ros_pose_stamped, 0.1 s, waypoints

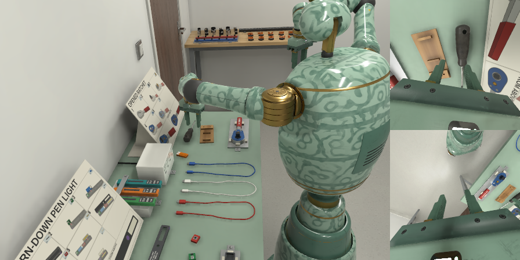R 310 -183 320, 0 0 -100, 0 100 0, 46. L 599 194 59, 0 0 -100, 90 43 0, 46. Base. Camera -564 984 875, 71 -48 -52, -60 -80 -8
right_pose: {position: {x: 0.3101, y: -0.1827, z: 0.3197}, orientation: {x: -0.001, y: -1.000, z: 0.000, w: 0.001}}
right_gripper: {position: 0.0457}
left_pose: {position: {x: 0.5989, y: 0.1944, z: 0.0592}, orientation: {x: -0.535, y: -0.845, z: 0.000, w: 0.002}}
left_gripper: {position: 0.0458}
base: {forward: 0.0000, left: 0.0000, turn_left: 0.000}

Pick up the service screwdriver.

right_pose: {position: {x: 0.3100, y: -0.1825, z: 0.3200}, orientation: {x: -0.001, y: -1.000, z: 0.000, w: 0.000}}
left_pose: {position: {x: 0.6113, y: 0.2051, z: 0.0589}, orientation: {x: -0.436, y: -0.900, z: 0.000, w: 0.000}}
base: {forward: 0.0001, left: 0.0000, turn_left: 0.000}
